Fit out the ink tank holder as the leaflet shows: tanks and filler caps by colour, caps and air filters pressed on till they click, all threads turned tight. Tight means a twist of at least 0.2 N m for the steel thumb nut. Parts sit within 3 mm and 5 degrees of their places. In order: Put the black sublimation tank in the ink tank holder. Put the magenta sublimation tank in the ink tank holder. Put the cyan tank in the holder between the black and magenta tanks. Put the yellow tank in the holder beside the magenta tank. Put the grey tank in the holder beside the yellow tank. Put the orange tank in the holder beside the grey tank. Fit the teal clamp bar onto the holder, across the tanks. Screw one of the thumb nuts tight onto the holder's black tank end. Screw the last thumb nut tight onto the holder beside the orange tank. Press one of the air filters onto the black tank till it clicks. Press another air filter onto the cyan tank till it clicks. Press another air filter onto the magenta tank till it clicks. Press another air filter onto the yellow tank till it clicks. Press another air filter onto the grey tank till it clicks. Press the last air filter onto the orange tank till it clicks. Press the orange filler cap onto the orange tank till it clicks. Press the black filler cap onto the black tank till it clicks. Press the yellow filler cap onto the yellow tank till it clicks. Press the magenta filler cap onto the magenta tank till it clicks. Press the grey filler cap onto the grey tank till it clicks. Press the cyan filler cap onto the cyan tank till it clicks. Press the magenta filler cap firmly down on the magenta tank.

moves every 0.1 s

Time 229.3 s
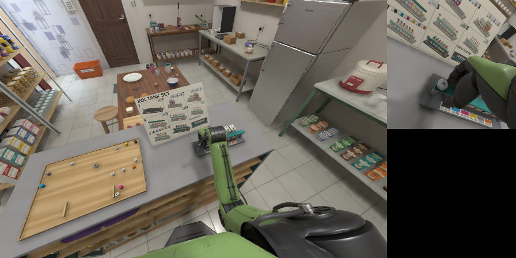C549 R514647354500600500480500598029t515525624i524569625m506568625r490540566e536634267

R490499520500498500500
R482500503500494500500m500501500
R484500491500494500500
R491499491500496500500
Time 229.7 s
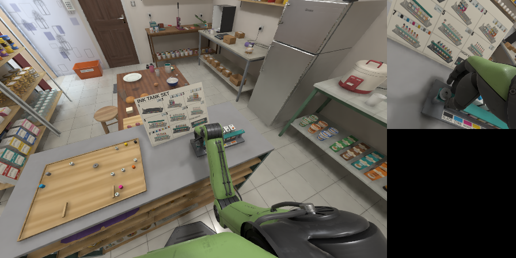C549 R509647355500600500473500596032t511522624i524568625m506569625r490540566e532633270

Rt506503500
Rt506504500
Rt506505500
R494500503500499501500
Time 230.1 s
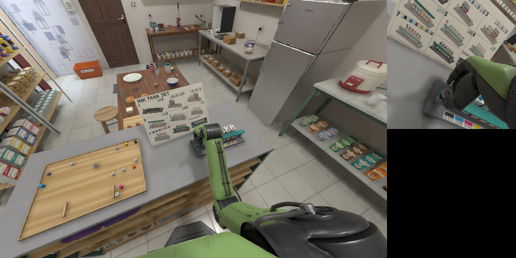C549 R508647355500600500472500596033t515521625i524568625m506569625r490540566e531633270

R483500505500495501500t504507499
R482500498500493500500t503509499
R490500482500495500500t502511498
R505500477500500500500t499506499
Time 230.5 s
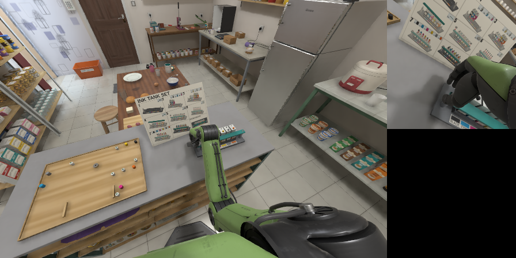C549 R504647350500600499465500594025t518528624i524568625m506569625r490540566e528633268

R519499489501506500500t497499500
R528500503500511500500t497496501
R531501507499512499500
R522501513499509499500m499494498
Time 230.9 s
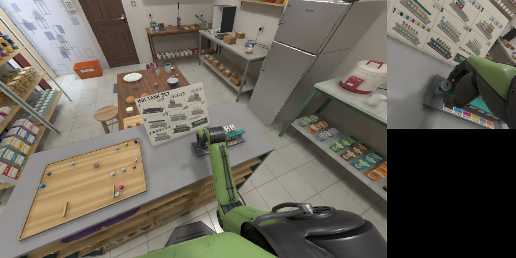C549 R514647351500600500478500598030t516525625i524572626m506569625r490540566e535634266

R505500523500503500500m500498500
R490499520501498500500
R482500503500494500500m500501501
R478500493500492500500m500501500
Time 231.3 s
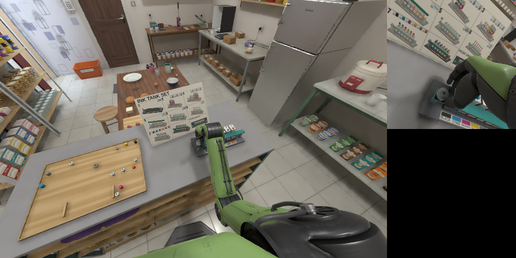C549 R511647357500600500476500597030t512524625i524569625m506568626r490540566e533633271

R475500496500491501500
R478499494500492501500t507505499
R488499481500495500500t508510499
R504500479500500500500t505509498
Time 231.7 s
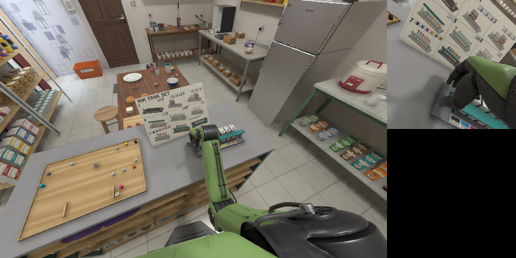C549 R504647350500600499465500594028t516525624i524568625m506569625r490540566e528633268

R519501490500506500500t500502500
R528500502500510500500t498499500
R531501507500512499500
R522501513500509499500m499494498
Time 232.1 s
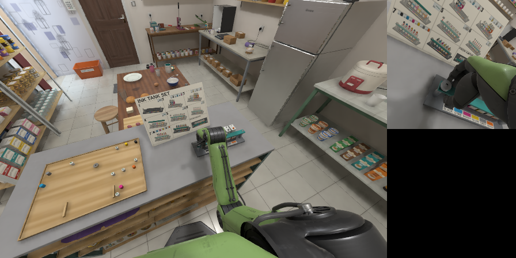C549 R514647351500600500478500598030t515525624i524572626m506570626r490540566e535634266

R505500523m500498499
R490499520500498500500
R482500503500493500500m500501501
R479500492500491500500
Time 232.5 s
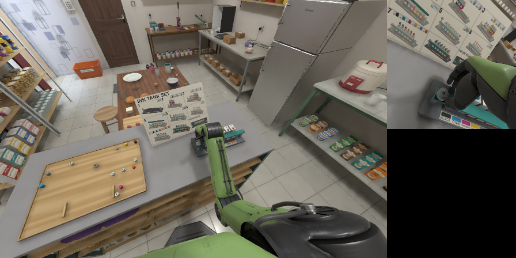C549 R509647356500600500474500596031t510523624i524569625m506569625r490540566e533633271

R475499496500491501500
R478499494500493501500t508504501
R488500481500495501500t509509500
R504501478500500500500t506510499
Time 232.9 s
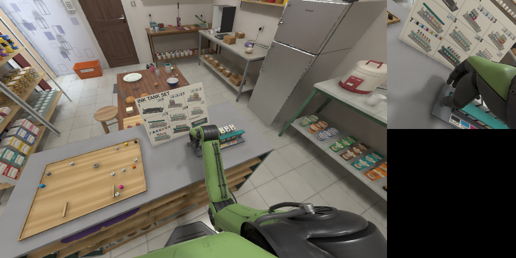C549 R504647350500600500465500594029t517525625i524568625m506569626r490540566e528633267

R519500490500506500500t500502500
R528499503500510500500t498499500
R531500507500512499500
R522501513500509499500m499494498
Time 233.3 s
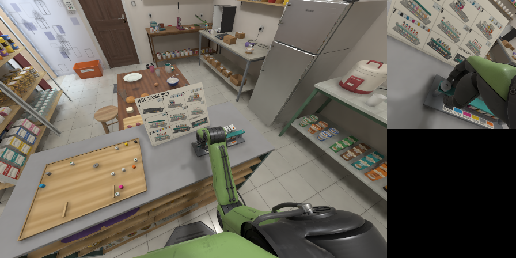C549 R514647351500600500478500598030t516525625i524572626m506569626r490540566e535634266

R505501523m500498499
R490499520500498500500
R482499503500493500500m500501500
R478500492500491500500
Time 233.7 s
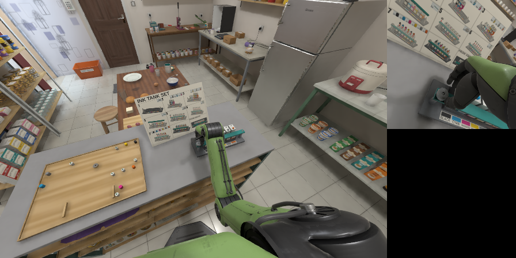C549 R509647356500600500474500596031t510522624i524569625m506568625r490540566e533633271

R475500496500491501500
R479499494500493501500t507505500
R488499481500495501500t508509499
R504501478500500500500t505510499
